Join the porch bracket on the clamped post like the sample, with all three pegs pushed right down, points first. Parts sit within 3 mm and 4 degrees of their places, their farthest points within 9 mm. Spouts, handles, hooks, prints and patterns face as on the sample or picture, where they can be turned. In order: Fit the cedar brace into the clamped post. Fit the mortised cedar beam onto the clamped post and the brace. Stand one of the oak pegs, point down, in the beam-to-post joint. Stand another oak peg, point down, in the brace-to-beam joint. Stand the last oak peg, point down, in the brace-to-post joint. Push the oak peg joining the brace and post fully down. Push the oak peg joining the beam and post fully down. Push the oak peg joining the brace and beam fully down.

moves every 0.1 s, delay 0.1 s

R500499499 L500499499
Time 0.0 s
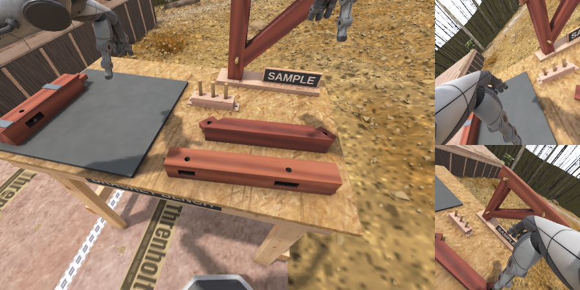C549 R552538362500600500499500600103t509490633i525612635m507613635r489613631e621529303 L434560367500600500501500400104t509510633i525388635m507387635r489387631e363547300 E499549

B500502500
B501507499
B501515497
B502524496
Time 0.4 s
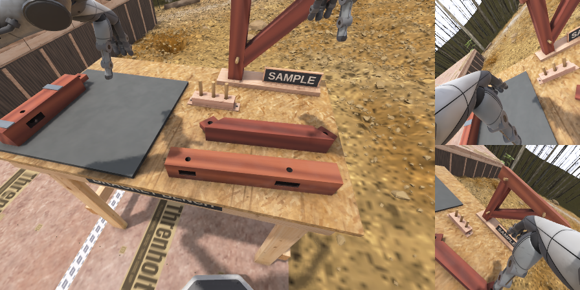C549 R551538362500600500499500600103t509490633i525612635m507613635r489613631e620529304 L434560367500600500501500400104t509510633i525388635m507387635r489387631e363547300 E499549

B503532495
B504539495
B504545493
B504551492
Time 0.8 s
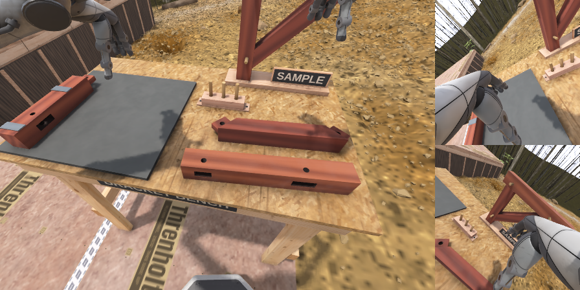C549 R551538362500600500499500600103t509490633i525612635m507613635r489613631e622529304 L433560367500600500501500400104t509510633i525388635m507387635r489387631e365547300 E499549

B505557491
B506562491
B506566490
B506570490
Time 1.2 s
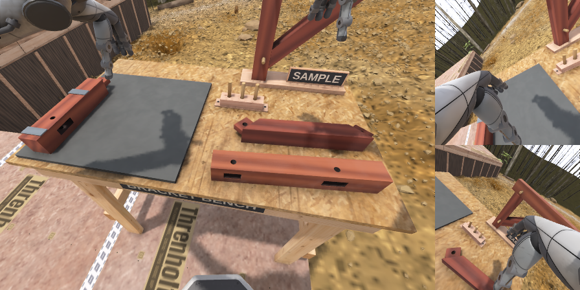C549 R551538362500600500499500600103t509490633i525612635m507613635r489613631e623529304 L434560368500600500501500400104t509510633i525388635m507387635r489387631e366547300 E499549

B507573489
B507575489
B507576488
B507576488
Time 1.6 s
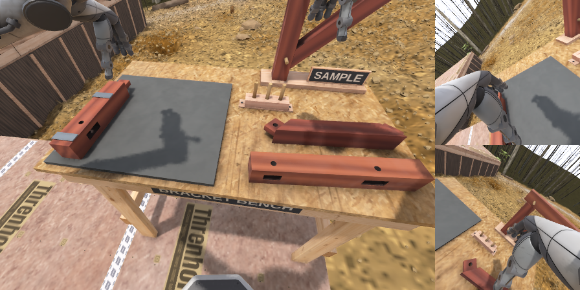C549 R552538362500600500499500600103t509490633i525612635m507613635r489613631e624529304 L434560367500600500501500400104t509510633i525388635m507387635r489387631e367547300 E499549

R500499498 B507575488
B507574489
B507571490
B506568490
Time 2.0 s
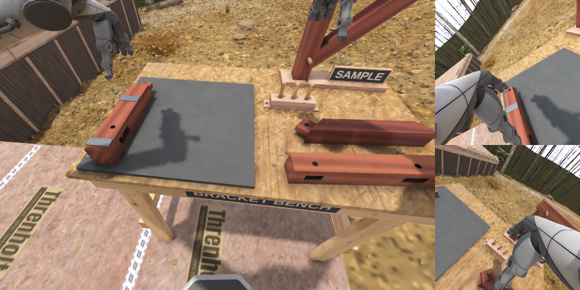C549 R552538362500600500499500600103t509490633i525612635m507613635r489613631e624529304 L434560367500600500501500400104t509510633i525388635m507387635r489387631e367547300 E499549

B506564490
B506560491
B505554492
B504548493
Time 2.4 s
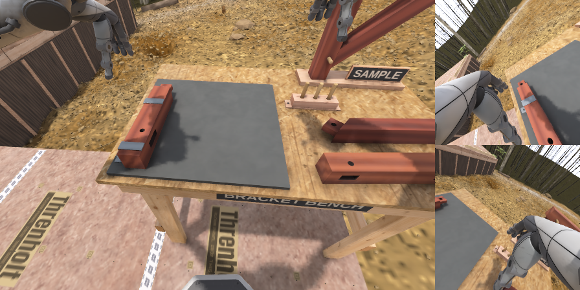C549 R552538362500600500499500600103t509490633i525612635m507613635r489613631e624529304 L434560367500600500501500400104t509510633i525388635m507387635r489387631e366547300 E499549

B503541494
B503534495
B502527496
B502519497
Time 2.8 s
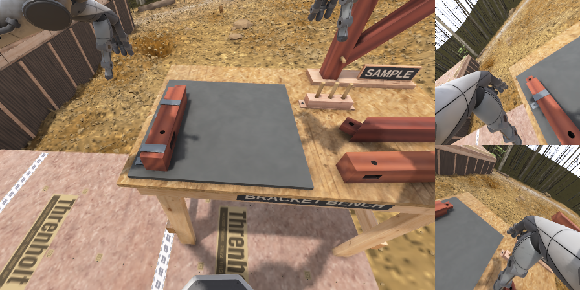C549 R552538361500600500499500600103t509490633i525612635m507613635r489613631e623529303 L434561367500600500501500400104t509510633i525388635m507387635r489387631e365547300 E499549

B501511498
hold
hold
hold
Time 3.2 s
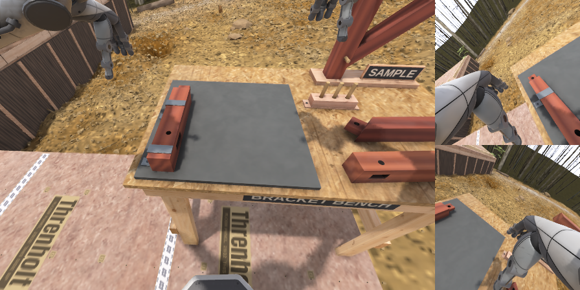C549 R552538361500600500499500600103t509490633i525612635m507613635r489613631e621529303 L434561367500600500501500400104t509510633i525388635m507387635r489387631e364547300 E499549

hold
hold
E499500
E486502
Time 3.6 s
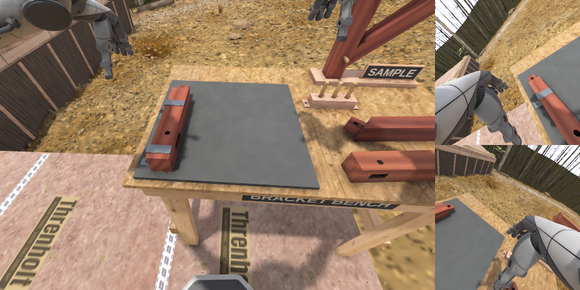C549 R552538362500600500499500600103t509490633i525612635m507613635r489613631e621529303 L434560367500600500501500400104t509510633i525388635m507387635r489387631e363547300 E499549

E460505
E431508
E416509
E423508
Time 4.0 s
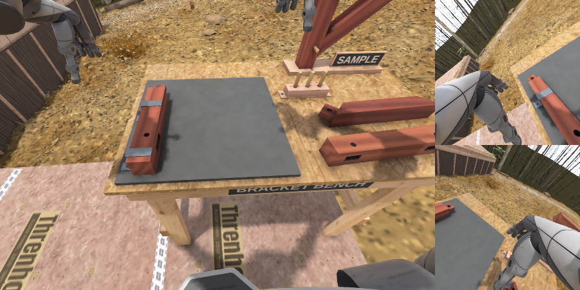C551 R529537369500600500482500598103t509490633i525612635m507613635r489613631e606529324 L412560356500600500518500402104t509510633i525388635m507387635r489387631e353546278 E489550

hold
hold
hold
hold
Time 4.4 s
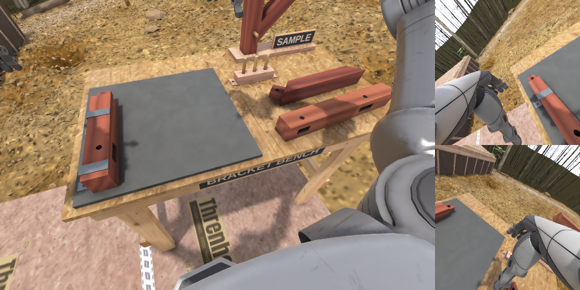C552 R498537374500600500461500592103t509490633i525612635m507613635r489613631e583528346 L386560335500600500539500408104t509510633i525388635m507387635r489387631e346546246 E477552

hold
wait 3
R499500497499500501500
R497501494498499502500e500500500
R493502490496499504500e501498499
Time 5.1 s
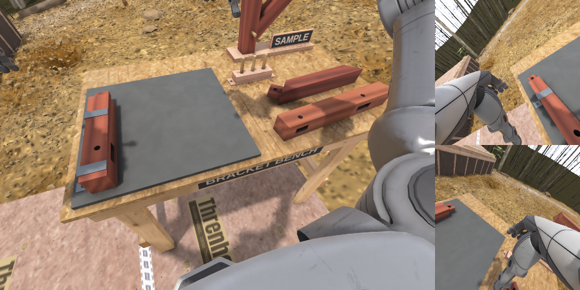C552 R497537373499600499461501592103t509490633i525612635m507613635r489613631e583528346 L386560334500600500539500408104t509510633i525388635m507387635r489387631e346546246 E477552

R490503486493499506500e501498499
R487504481490499508500e502499499
R484504477487499510500e503497498
R481504472483500512500e505496497
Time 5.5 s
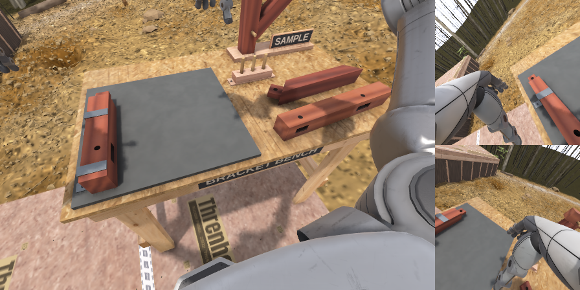C552 R491539367490599488459507591103t509490633i525612635m507613635r489613631e584527346 L386560335500600500539500408104t509510633i525388635m507387635r489387631e346546246 E477552

R480502468479501514500e506496496
R479498465476504516500e507495495
R478493464471506518500e508495494
R478487465466509519500e508495494
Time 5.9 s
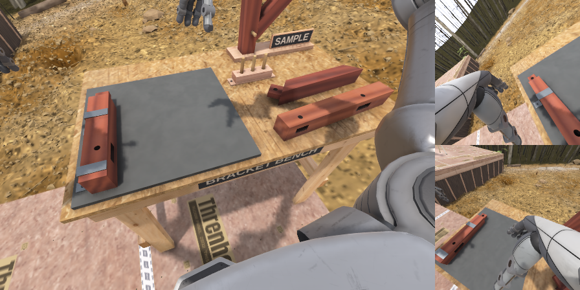C552 R482539353471587461459526587103t509490633i525612635m507613635r489613631e586525344 L386560334500600500539500408104t509510633i525388635m507387635r489387631e346546246 E477552

R478479469461513519500e511495493
R479472476457517519500e510495493
R480466487453521518500e511497493
R483461501449525518500e511497492
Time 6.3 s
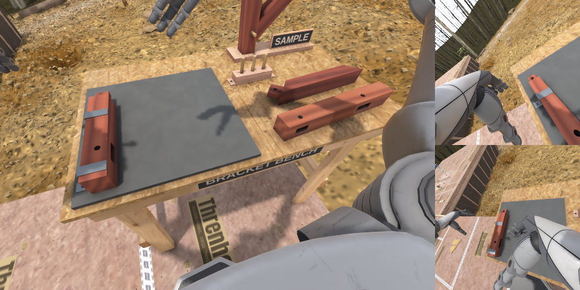C552 R471528340442545432463560571103t509490633i525612635m507613635r489613631e591522341 L386560335500600500539500408104t509510633i525388635m507387635r489387631e346546246 E477552

R486458518445529517500e513495490
R491459536442532516500e513495490
R497464552440533515500e512496491
R504471563438534515500e511497491
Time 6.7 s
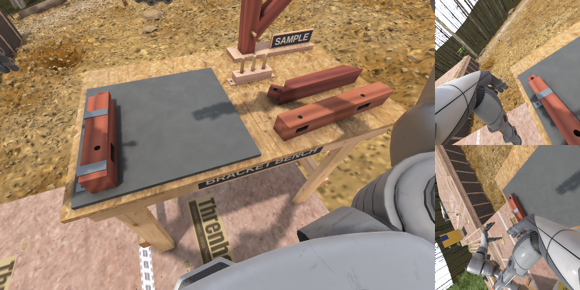C552 R465510351414480454466591524103t509490633i525612635m507613635r489613631e596520336 L386560335500600500539500408104t509510633i525388635m507387635r489387631e346546246 E477552

R510481570437534514500e509495491
R516492572437533513500e508496492
R519504569437531512500e505495494
R522517563437529512500e504495495
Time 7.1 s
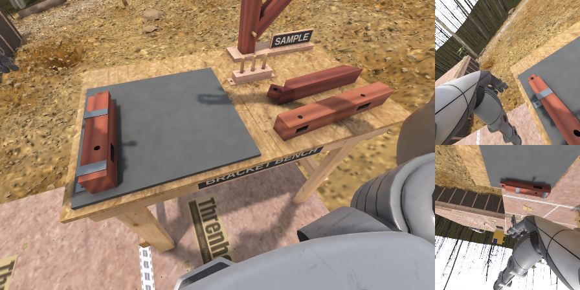C552 R469502383416454528446577466103t509490633i525612635m507613635r489613631e600517332 L386559335500600500539500408104t509510633i525388635m507387635r489387631e346546246 E477552

R523528554438528511500e502495496
R527539546440527510500e502495496
R532548539442528509500
R541556536443529509500
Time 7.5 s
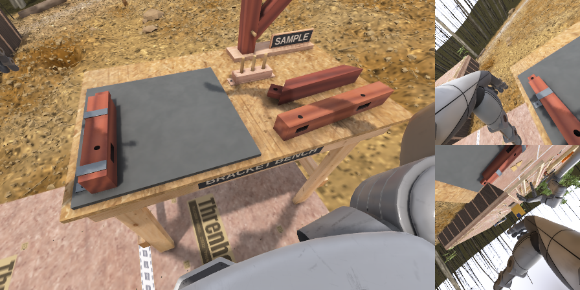C552 R480516407443493582420525446103t509490633i525612635m507613635r489613631e601515330 L386560335500600500539500408104t509510633i525388635m507387635r489387631e346546246 E477552

R554564534444532509500
R571568532445536509500
R588570529447540510500
R603570523450543511500
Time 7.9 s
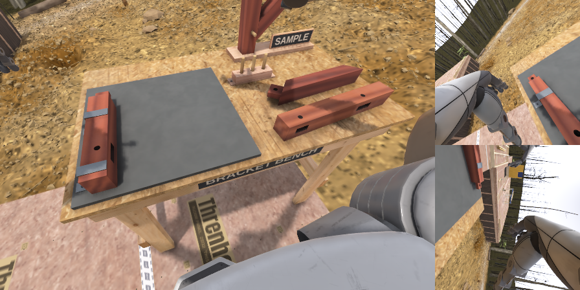C552 R506545421479555581402482487103t509490633i525612635m507613635r489613631e605514326 L386560335500600500539500408104t509510633i525388635m507387635r489387631e346546246 E477552

R616569515454545511500
R622564505459546511500
R619556494464544511500
R607545486470540510500
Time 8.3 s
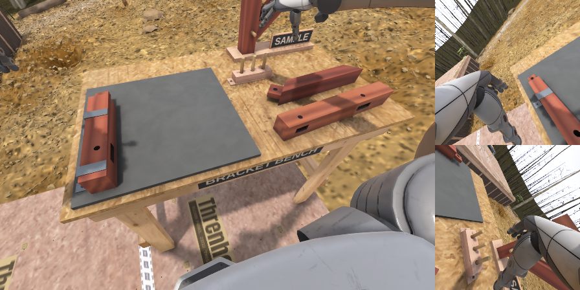C552 R553575424503593537421480558103t509490633i525612635m507613635r489613631e615519318 L386559335500600500539500408104t509510633i525388635m507387635r489387631e346546246 E477552

R589534481476534508500
R568524481482527505500
R547515485487519503500
R526508490493511502500
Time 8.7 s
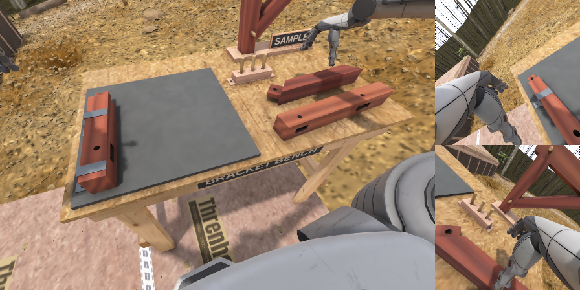C552 R586589416501600504456497590103t509490633i525612635m506613635r489613631e622522309 L386559335500600500539500408104t509510633i525388635m507387635r489387631e346546246 E477552

R510502495
hold
R500498499500500499500
hold
